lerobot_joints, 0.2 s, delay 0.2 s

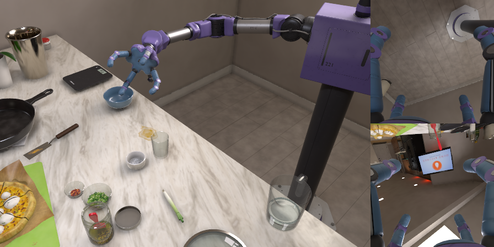R joints 8 81 76 -37 38 63, 711 -674 1276, 95 30 -7, -11 56 82, 159, tips 0 -90 179, 89 0 179, 0 89 179, -89 0 179. L joints 24 139 127 -69 103 -99, 328 363 1314, 0 0 -100, 0 -100 0, 195, tips 0 110 179, 110 0 179, 0 -110 179, -110 0 179. Camera 1526 23 1895, -68 -39 -62, -50 87 0
{"right_j1.pos": 8.0, "right_j2.pos": 81.0, "right_j3.pos": 75.8, "right_j4.pos": -37.3, "right_j5.pos": 38.3, "right_j6.pos": 62.7, "right_grip.pos": 81, "right_thumb_x.pos": 0.0, "right_thumb_y.pos": -89.6, "right_thumb_z.pos": 179.1, "right_index_x.pos": 89.3, "right_index_y.pos": 0.0, "right_index_z.pos": 179.0, "right_middle_x.pos": 0.0, "right_middle_y.pos": 89.2, "right_middle_z.pos": 179.1, "right_ring_x.pos": -89.3, "right_ring_y.pos": 0.0, "right_ring_z.pos": 179.0, "left_j1.pos": 24.2, "left_j2.pos": 139.3, "left_j3.pos": 126.7, "left_j4.pos": -68.7, "left_j5.pos": 102.8, "left_j6.pos": -99.1, "left_grip.pos": 100, "left_thumb_x.pos": 0.0, "left_thumb_y.pos": 109.8, "left_thumb_z.pos": 178.8, "left_index_x.pos": 109.9, "left_index_y.pos": 0.0, "left_index_z.pos": 178.8, "left_middle_x.pos": 0.0, "left_middle_y.pos": -109.9, "left_middle_z.pos": 178.8, "left_ring_x.pos": -109.9, "left_ring_y.pos": 0.0, "left_ring_z.pos": 178.8}

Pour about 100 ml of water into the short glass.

{"right_j1.pos": 17.8, "right_j2.pos": 59.9, "right_j3.pos": 77.5, "right_j4.pos": -28.3, "right_j5.pos": 12.6, "right_j6.pos": 58.4, "right_grip.pos": 82, "right_thumb_x.pos": 0.0, "right_thumb_y.pos": -89.5, "right_thumb_z.pos": 179.3, "right_index_x.pos": 89.4, "right_index_y.pos": 0.0, "right_index_z.pos": 178.9, "right_middle_x.pos": 0.0, "right_middle_y.pos": 89.4, "right_middle_z.pos": 178.9, "right_ring_x.pos": -89.4, "right_ring_y.pos": 0.0, "right_ring_z.pos": 178.9, "left_j1.pos": 24.2, "left_j2.pos": 139.2, "left_j3.pos": 126.7, "left_j4.pos": -68.8, "left_j5.pos": 102.8, "left_j6.pos": -99.0, "left_grip.pos": 100, "left_thumb_x.pos": 0.0, "left_thumb_y.pos": 109.8, "left_thumb_z.pos": 178.8, "left_index_x.pos": 109.9, "left_index_y.pos": 0.0, "left_index_z.pos": 178.8, "left_middle_x.pos": 0.0, "left_middle_y.pos": -109.9, "left_middle_z.pos": 178.8, "left_ring_x.pos": -109.9, "left_ring_y.pos": 0.0, "left_ring_z.pos": 178.8}
